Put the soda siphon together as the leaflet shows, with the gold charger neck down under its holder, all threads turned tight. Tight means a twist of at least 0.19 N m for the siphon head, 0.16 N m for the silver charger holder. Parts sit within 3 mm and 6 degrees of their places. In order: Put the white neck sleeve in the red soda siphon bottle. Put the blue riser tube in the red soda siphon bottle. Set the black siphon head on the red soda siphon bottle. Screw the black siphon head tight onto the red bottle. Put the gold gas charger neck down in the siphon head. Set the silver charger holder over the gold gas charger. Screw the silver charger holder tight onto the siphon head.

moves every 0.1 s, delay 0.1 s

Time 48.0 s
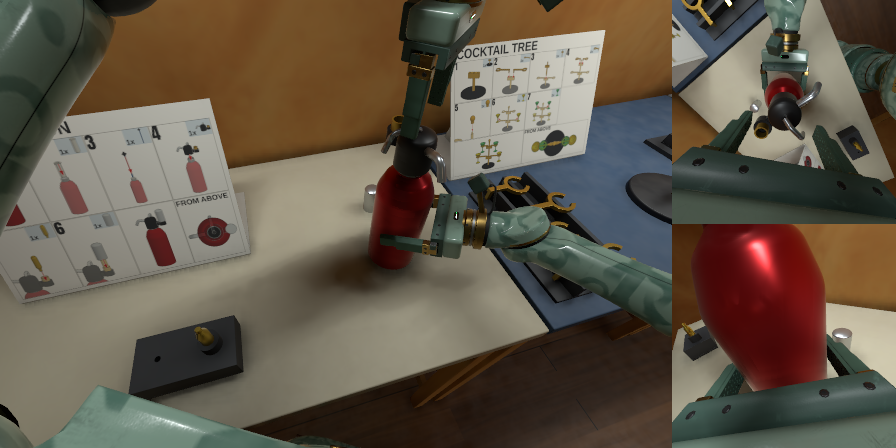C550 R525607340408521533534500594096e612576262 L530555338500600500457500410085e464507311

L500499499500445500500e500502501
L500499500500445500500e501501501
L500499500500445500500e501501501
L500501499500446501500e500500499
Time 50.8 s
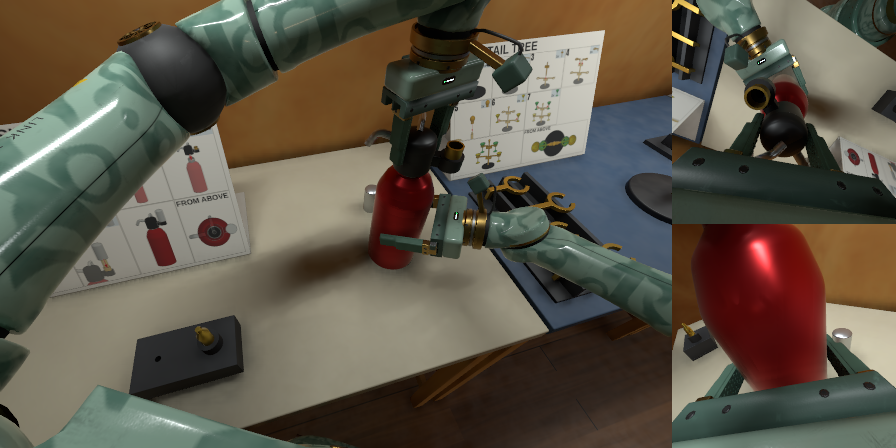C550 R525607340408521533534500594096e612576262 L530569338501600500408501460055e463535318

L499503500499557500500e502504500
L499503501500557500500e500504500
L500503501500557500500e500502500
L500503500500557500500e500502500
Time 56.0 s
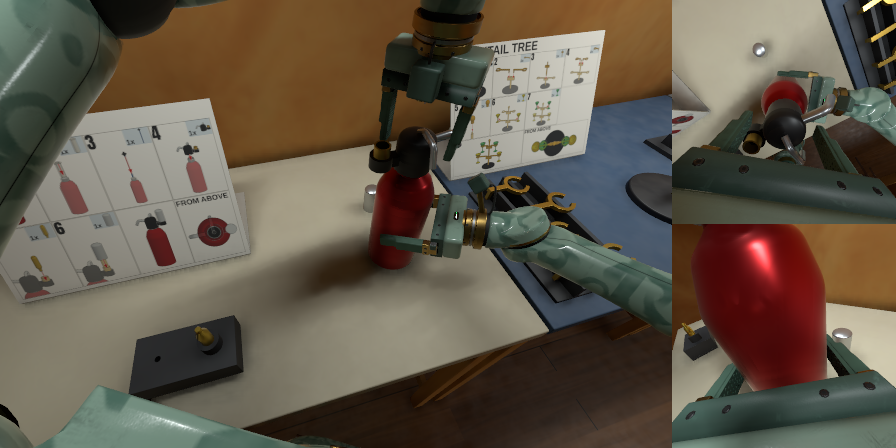C550 R525607340408521533534500594096e613576262 L530567338500600500587500451084e462512313

L500503499500500500467
hold
L499500500500503500500
L499501500500517500500
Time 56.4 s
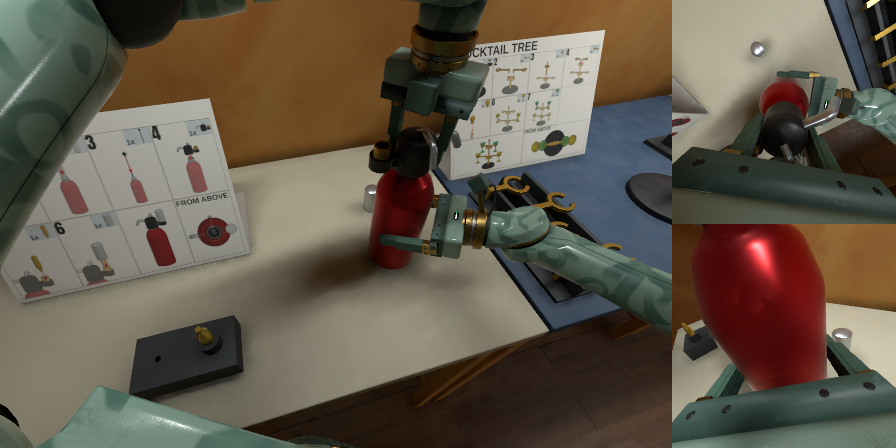C550 R525607340408521533534500594096e612576262 L530570338500600500587500451056e462513314

L499501500500533500500
L499501500500547500500
L499501500499555500500
L499501500499558500500
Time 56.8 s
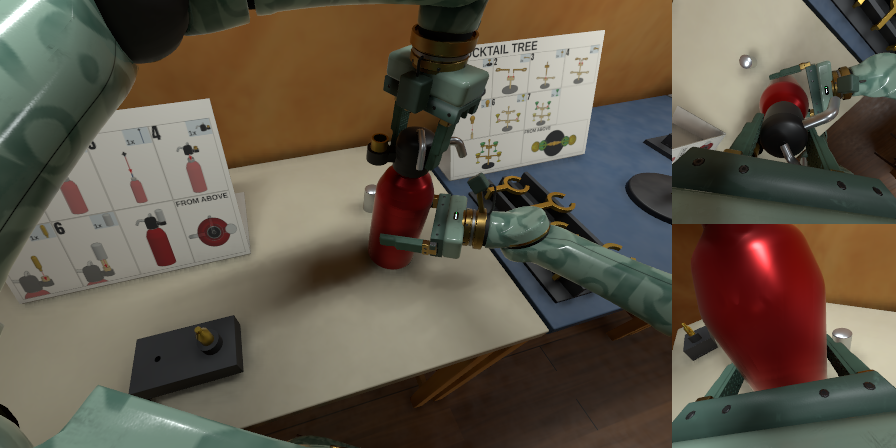C550 R525607340408521533534500594096e612576262 L530570338500600500558500418056e461517315

L499501500499558499500
L499501499499558499500
L499501500499559500500
L500501500499559500500
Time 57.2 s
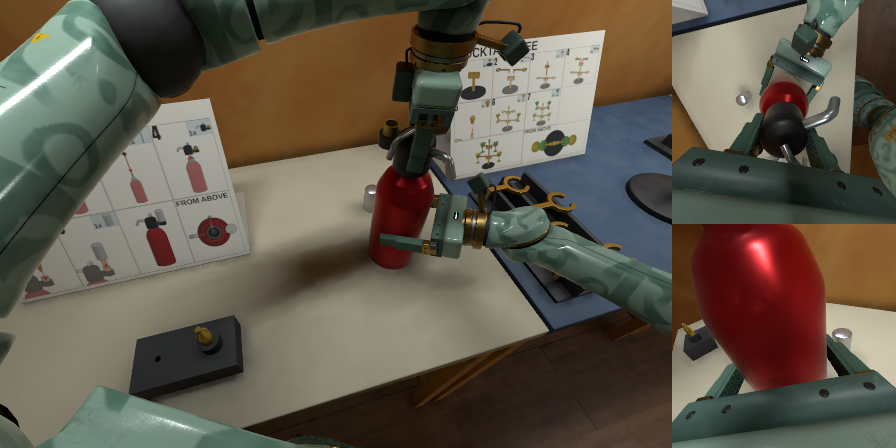C550 R525607340408521533534500594096e612576262 L530570338500600500475500403056e461525318

L499502500499559500500
L499502499499558500500
L499502500499558501500
L499502500499557501500
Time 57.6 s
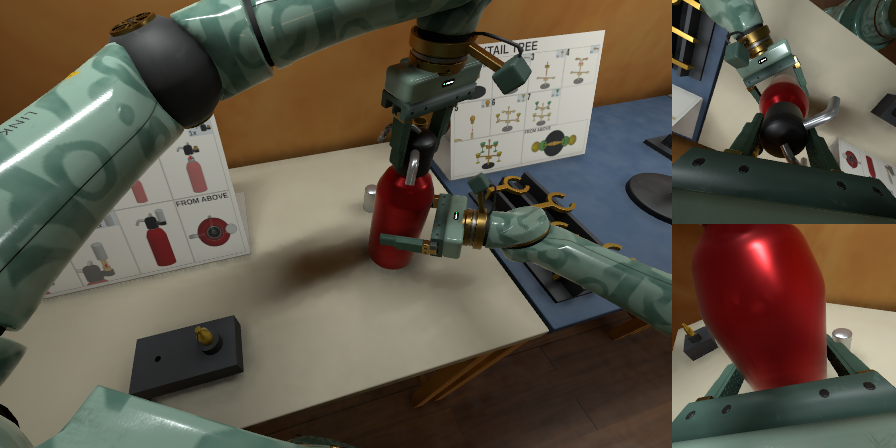C550 R525607340408521533534500594096e612576262 L530570338501600500410501457056e462534318

L499502500500556500500e506512500
L499502500500550500500e502505500
L500502501500544500500e500500500
L500502500500537500500
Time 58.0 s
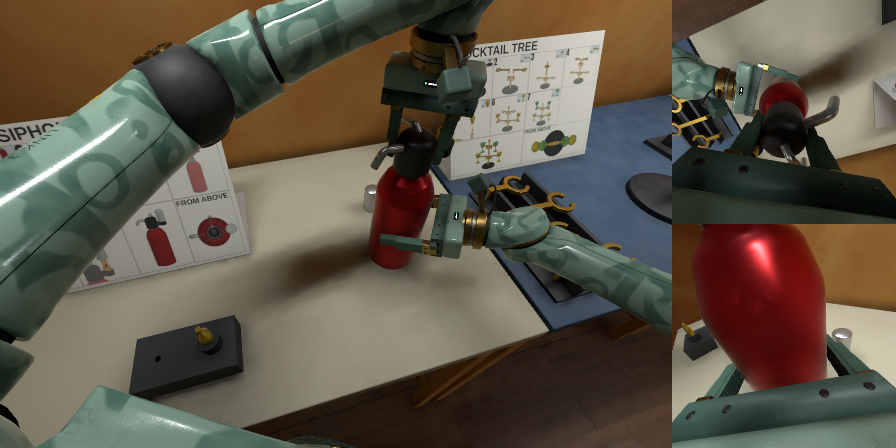C550 R525607340408521533534500594096e612576262 L530570338500600500407500536056e464538318

L500502500500531500500e500502500
L500501500500528500500
L500502500500527500500e500502500
L500501500499526500500e500499500
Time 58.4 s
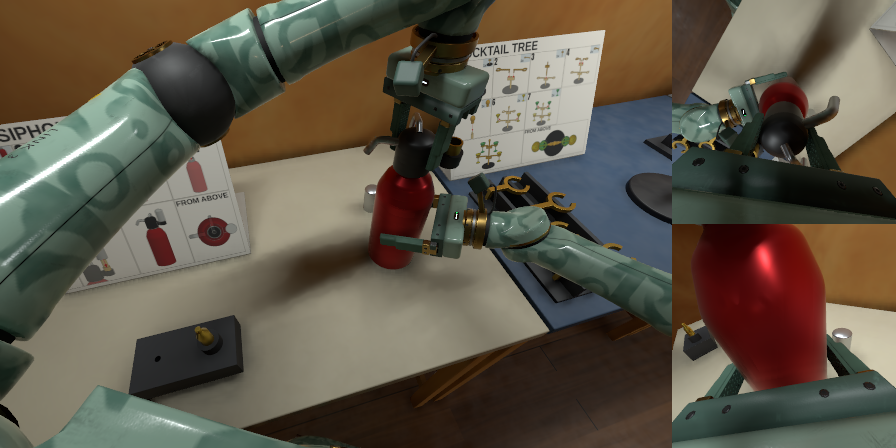C550 R525607340408521533534500594096e613576262 L530570338500600500435500576056e464538318

R500500500500499500500 L500502500499523500500
L500502500500515500500
hold
hold
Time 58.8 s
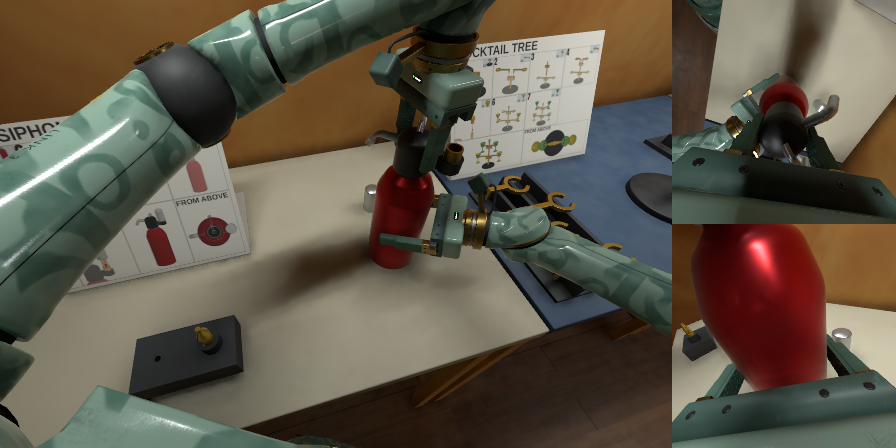C550 R525607340408521534535500594096e613576262 L530570338499600500459500591056e465538318

L500501500499502500522
hold
L500501500500502499500
hold
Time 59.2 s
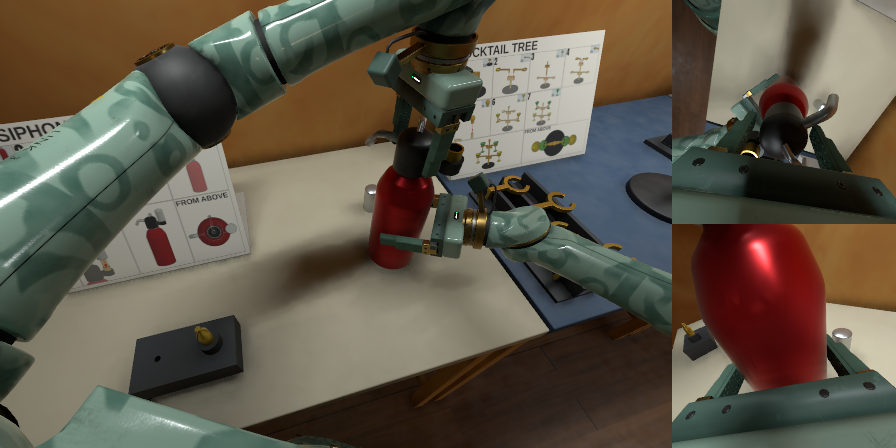C550 R525607340408521533534500594096e612576262 L530570338499600499461500592078e465538318

L500498499
L500492500
L500485500
L500475500
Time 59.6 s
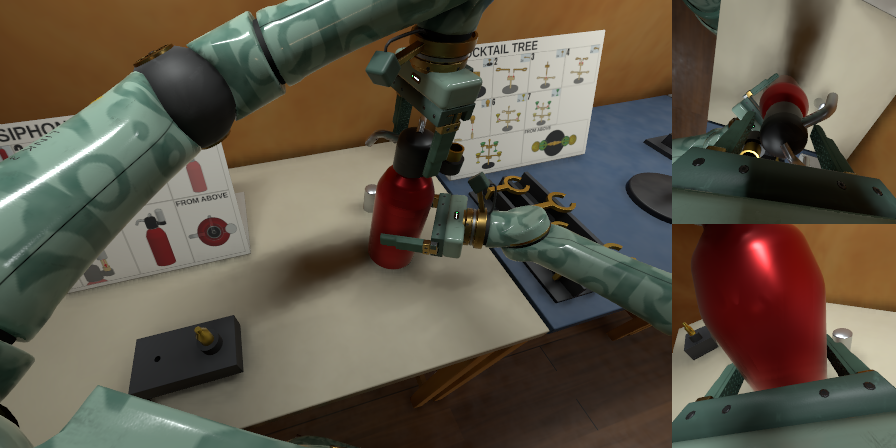C550 R525607340408521533534500594096e612576262 L530569338500600500462500592078e464538318

L500468499e500466496
L497467498500499500500
L492473496500497500495
L480486491499490500500
